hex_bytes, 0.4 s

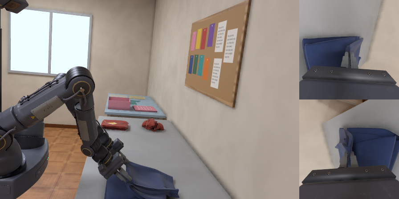R -45 539 1036, 74 66 10, -66 75 -8, 8. L -70 540 1225, 75 66 10, 65 -75 9, 5. Base. Camera 642, 2 16 99, 100 -10 0

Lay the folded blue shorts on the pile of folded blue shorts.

8089CF77C8328017FAF5280262D77D7D3801802FFF800800800
